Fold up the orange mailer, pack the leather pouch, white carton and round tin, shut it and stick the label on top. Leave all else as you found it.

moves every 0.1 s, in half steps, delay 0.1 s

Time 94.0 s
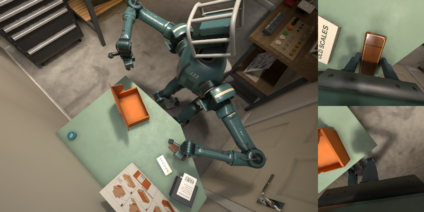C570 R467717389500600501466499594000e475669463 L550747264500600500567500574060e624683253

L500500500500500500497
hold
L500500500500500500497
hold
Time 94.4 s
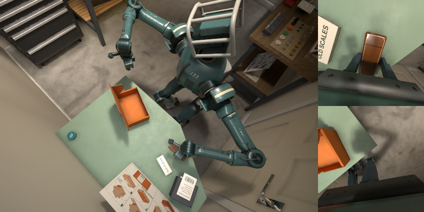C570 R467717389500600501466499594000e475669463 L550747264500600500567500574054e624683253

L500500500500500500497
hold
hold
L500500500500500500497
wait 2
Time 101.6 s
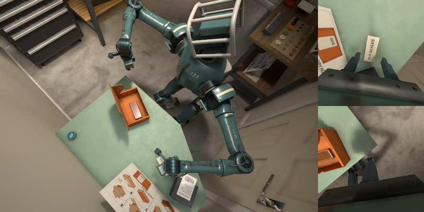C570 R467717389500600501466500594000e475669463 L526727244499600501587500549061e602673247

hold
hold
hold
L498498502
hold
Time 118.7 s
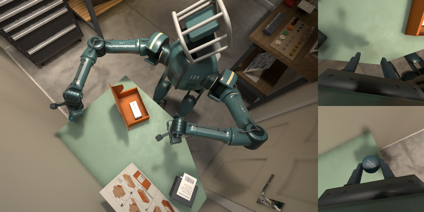C570 R393721310465591477444500583049e429675395 L531713283500600500482500598060e606650273

B483502442
B481503433
B479503427
B479503427
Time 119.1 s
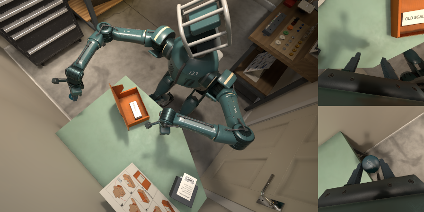C570 R387721351461591484462500592049e440675429 L517713298500600500502500600060e587650273

B480503430
B482502437
B485502447
B489501461
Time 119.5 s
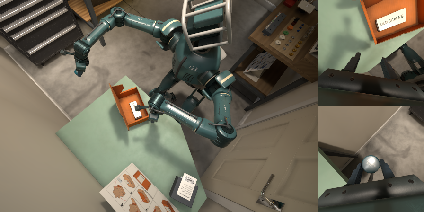C570 R389721386459591491478500597049e451675451 L507713312500600500518500598060e574650275

B493501477
hold
hold
hold
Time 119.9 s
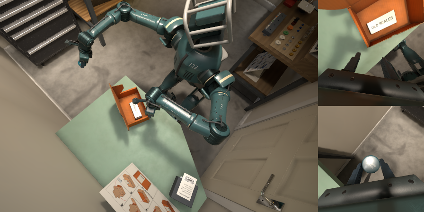C570 R391721398458591493483500599049e459675462 L505713317500600500524500597060e568650277

hold
hold
R542494487500498500500 L485512468516482504497
R582490471500496500500 L468522433531464507496
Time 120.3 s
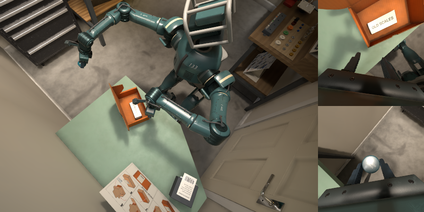C570 R393721397458591493483500598049e459675463 L503713315499600503520497598060e569652276

R604486464500494500500 L462528414539454509500
R604488466500494500500 L460528415539452511497
R601490469500494500500 L459526417539454511500e530548478
R604490466500494500500 L460526415539454511497e524546483
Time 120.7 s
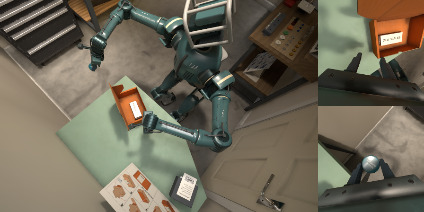C570 R414718390458590491479500598049e461674466 L495719298487595529488469594053e576664269

R604488466500494498500e499486494 L458526415539454511500e515544487
R604488466500494498500e497484487 L460524421535456510497
R604488466500494498500e494484480 L475514449521472507500
R604490466500494498500e492484472 L492504482508490502497
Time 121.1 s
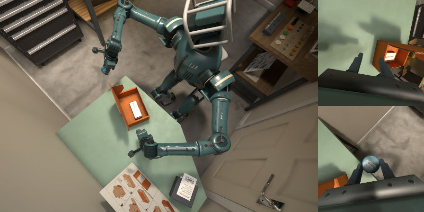C570 R436716383459591489474500597049e460671464 L488724282471585544466448578047e578672267

R602488467500494500500 L498498500
R602490467500494500500 L500500502500500500497
R601490463500494500500
R597492462500494498500 L502500500500500500497
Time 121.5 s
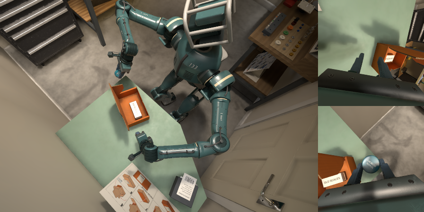C570 R454714377459590488471500596049e458669458 L488724282471585545465447577041e578672267

R584496453498494498500
R568502444498494498500e496482419 L500500500500500500497
R549510427500494498500e498488409
R533514417500494500500e502496408 L500500500500500500497
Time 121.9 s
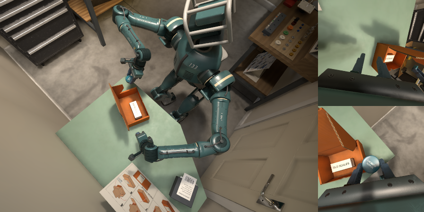C570 R471713366460591486467500594049e457665442 L488724282471585545465447577035e578672267

R523520409500494500500e506504407
R517522407500494500500e512506410 L500500500500500500497
R513522405500494500500e518508412
R513522405498494500500 L500500500500500500497
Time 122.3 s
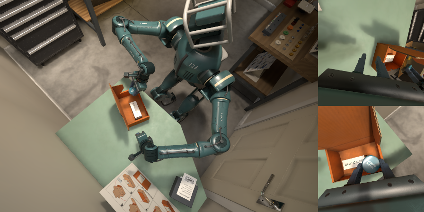C570 R475717348461591485463499593049e458665423 L488724282471585545465447577029e578672267

R513522405498494500500
R512520410498494500500 L500498502500500500497
R507514442
L500500500500500500497
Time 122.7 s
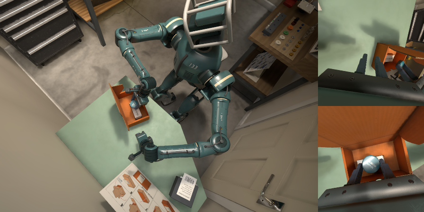C570 R478722329462591483460500592049e463668406 L488724282471585545465447577023e578672267

hold
L500500500500500500497
R500500500
L500500500500500500497
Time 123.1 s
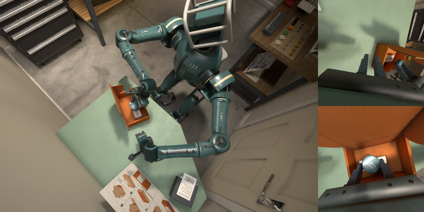C570 R478722328462591483459500591049e464669404 L488724282471585545465447577017e578672267

L500500500
L500500500500500500497
hold
L500500500500500500497
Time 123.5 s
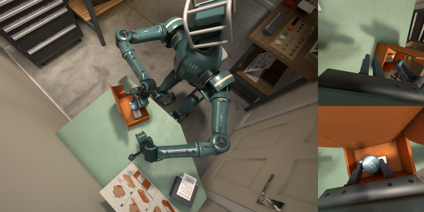C570 R478722328462591483459500591049e464669404 L488724282471585545465447577011e578672267

hold
L500500500500500500497
hold
R500502500
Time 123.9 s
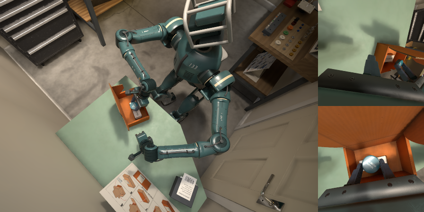C570 R478722328462591483459500591049e464669404 L488724282471585545465447577000e578672267

R500522500
R497550503
R497560503
R497552503e498522498
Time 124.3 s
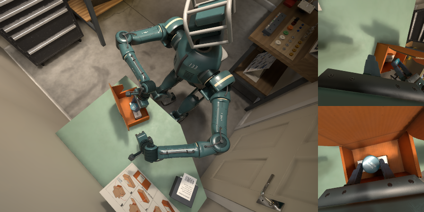C570 R478729328462591483460500591049e463672404 L488724282471585545465447577000e578672267

R500538502e501512496
R500526502
R500514500
hold
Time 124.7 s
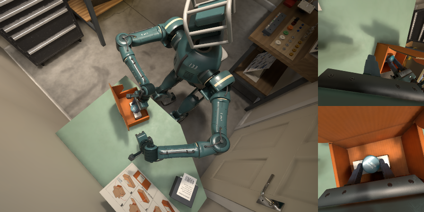C570 R478736329462591483459500591049e463675404 L488724282471585545465447577000e578672267

hold
R500500500
hold
hold
R500500498
R500500498500502500500
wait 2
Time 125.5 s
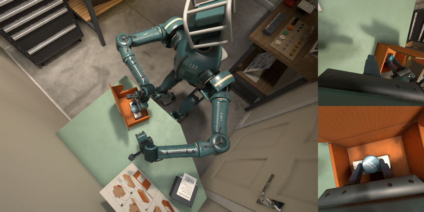C570 R478736328462591483460500592049e463676403 L488724282471585545465447577000e578672267

R500500500500500500514
hold
hold
hold
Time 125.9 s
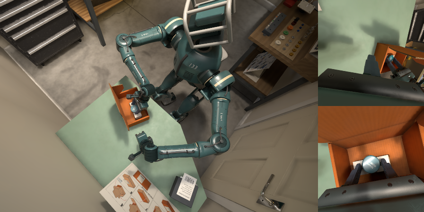C570 R478736328462591483460500592062e463676403 L488724282471585545465447577000e578672267

R500486502
R499448504
R495424513500500502500
R488436536499500506500
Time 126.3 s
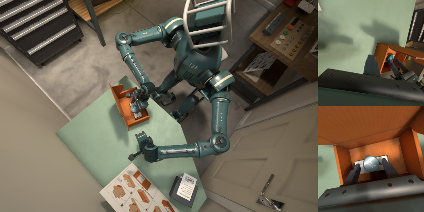C570 R477728329461590483460500592063e463672405 L488724282471585545465447577000e578672267

R478462563496500507500e478474563
R468484587495500511500e473482584
R465498601495500513500e474490597
R464506605495500513500e479498604
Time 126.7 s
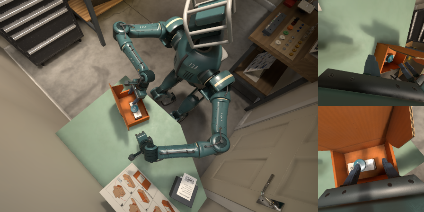C570 R472723346454587480460500592063e458668421 L488724282471585545465447577000e578672267

R470504590495500511500
R484502552
hold
hold
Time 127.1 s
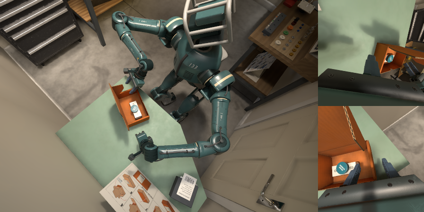C570 R468723358450584478460501591063e456668434 L488724282471585545465447577000e578672267

hold
R490528498500500500463 L464510498514504503500
R483556494 L427520496528510504500
R479574493 L414522499534510502500
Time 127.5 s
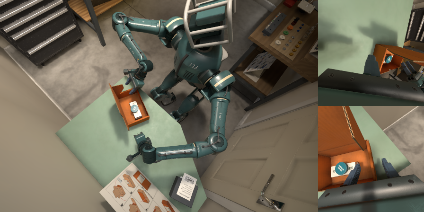C570 R467727357450584478460500592058e456669433 L483725282470581550467442575000e576673268

R481572492500502500500 L424508510530508503500
R487560495e497526493 L447486527518506502500
R491548496 L465468545509506498500
R495526497 L478456554501504496500
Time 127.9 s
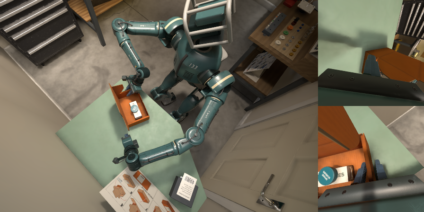C570 R463741356450584479461500592026e455677432 L469725285474571566472429565000e555681276

L480458553501504496500
L486472534
hold
hold
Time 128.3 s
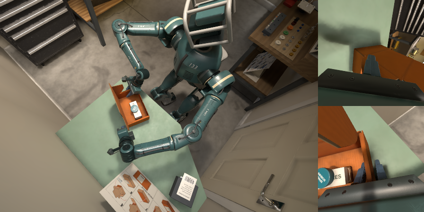C570 R463743356450584479461500592026e455679432 L466718295477571567472429565000e551678279

hold
R500500502500500500495 L500500500
hold
R500500500500500500495
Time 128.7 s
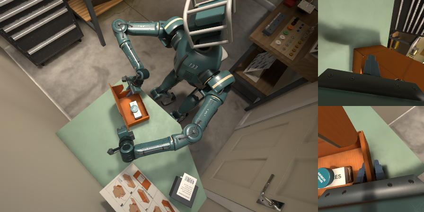C570 R463743356450584478461500592021e455679432 L466718294477571567472429565000e551678279

hold
R500500500500500500495
hold
R500500500500500500497
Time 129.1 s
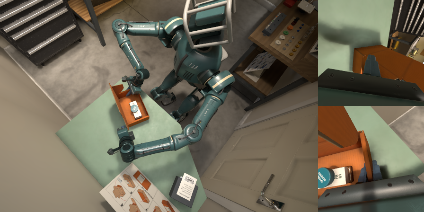C570 R463743356450584478461500592011e455679432 L466718294477571567472429565000e551678279

hold
R500502500500500500497 L502500500
R500510500 L521506497
R500518500 L541512493
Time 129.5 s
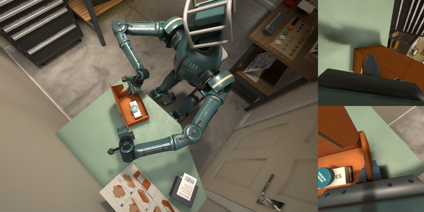C570 R463743356450584478460500592009e455679432 L466718294477571567472429565000e551678279

R500528500 L546514494497496503500
R500536500 L538512502496492507500
R500538500 L531508515496490507500
L525508524496490507500e563490477
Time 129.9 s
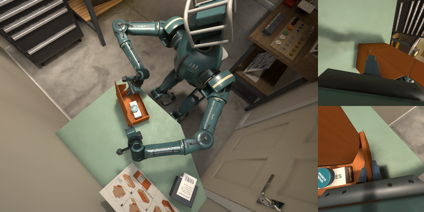C570 R463743356449583478460500592009e455679432 L475720294471571564472430565000e563678272

L517504533490488510500e555484482
L510502537483484513500e548478486
L504502546475480513500
L499502551468478513500
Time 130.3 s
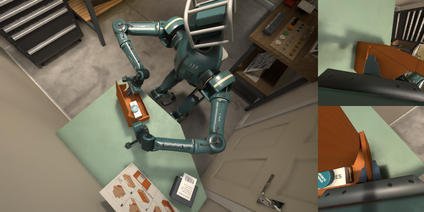C570 R463743356449583477460500592009e455679432 L479721301459574553470434569000e575676268

L493502552462478514500
L483504547460480514500
L471504537458484513500
L460502524458486513500
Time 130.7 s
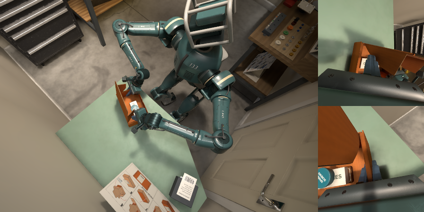C570 R463743356449583477460500592009e455680432 L478721311445580525465451580000e577665269

L454500514459488511500
L453498508459490509500
L457498501466494507500
L461500493475496503500
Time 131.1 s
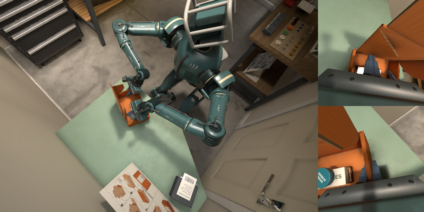C570 R463743356449583477460500592009e455680432 L470721313438578497461473588000e566655276

L469500491485498501500
L485502493
L520504494505502497500e521496490
L555506494514502493500e551496475
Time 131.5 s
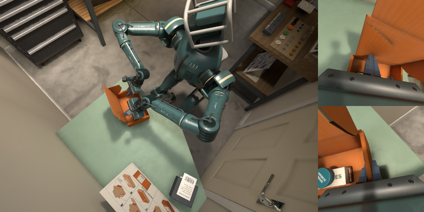C570 R463743356449583477460500592009e455680432 L466720313438577489461481590000e560653280

L565504486519504490500e564500469
L555502475520504484500
L531498462518506482500
L511492449518508482500
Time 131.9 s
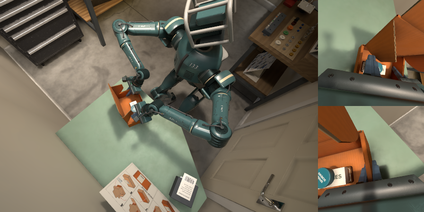C570 R463743356449583477460500592009e455679432 L479720309444583501461473588000e571653274

L499496449518508486500
L498500454515506489500
L496502472510504494500
L497502487
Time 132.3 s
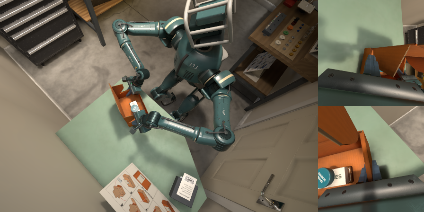C570 R463743356449583478460500592009e455679432 L480719300452587514463466586000e576658271

hold
hold
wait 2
L494504499
L492506498
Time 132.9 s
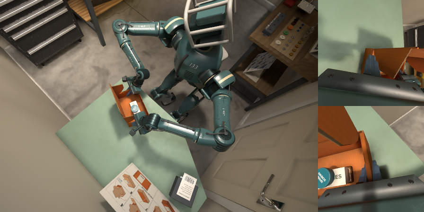C570 R463743356449583477460500592009e455679432 L480719299452587514463466586000e576659271

L493506496500500498500
hold
hold
hold
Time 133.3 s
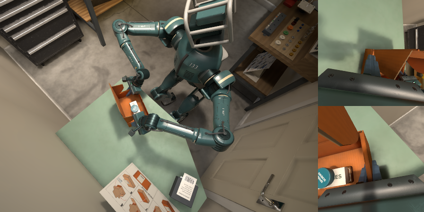C570 R463743356449583477460500592009e455679432 L479719299453587514463466586000e576659271

R500518502503502497517 L533478507495500495540
R502496502 L566450515490502492540e549462503
R509456504 L567424521485516493540e548456507
R517418508497500503500 L548414525481530494540
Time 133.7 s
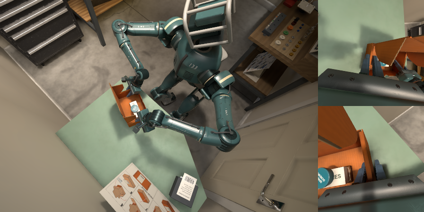C570 R463742356451585479460500592026e455679432 L487713301456589511463471588014e580655271

R519408515496500499500e503448521 L522408530476546497540
R512420521492500492500 L505404532471556500540
R487458532481498477500 L491406533471560502533
R464496543470494460500 L480412532473560502500e465464527
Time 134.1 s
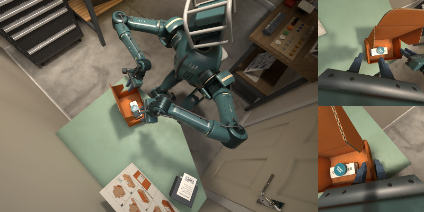C570 R466725359454585475460506592026e456670437 L491693307460591509495488599050e583648274

R449520546464492451500 L459426538473560502500e447466533
R445522535462490449500 L442442540473560502500e432472538
R440528511466484449500 L429454543474562505500e421482542
R435532488473478449500 L421460544476562507500e418488547
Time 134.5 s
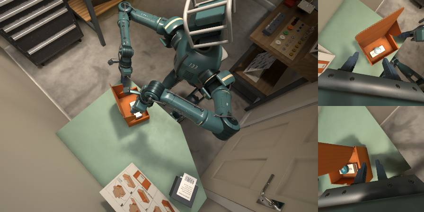C570 R456728367487586451463542583026e460678467 L482678315463592508538507592069e573641280

R433536469476476450500 L417468543476556505500
R435536463476474452500 L415474542479552503500
R450532458479476458500 L410488543481546502500
R471528455482482469500 L406500543483540502500
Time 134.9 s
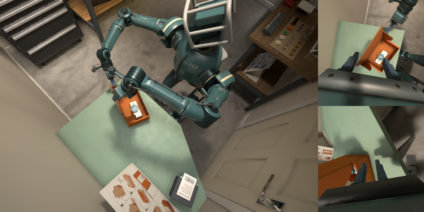C570 R442735361525574438470567568026e460687466 L464672324464593509570521568069e555639292

R501522451489490483500 L407510541485534501500
R523518452 L409512541488530499500e418522602
R532512456500500500500 L434510530492522500500
R533510462 L468504513
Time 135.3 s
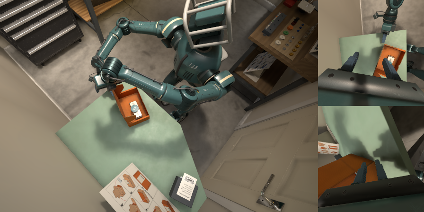C570 R443739351537566435473575561026e457694454 L445673333467594509585526547069e536643310

R523508472
R513504487
R502502498
hold
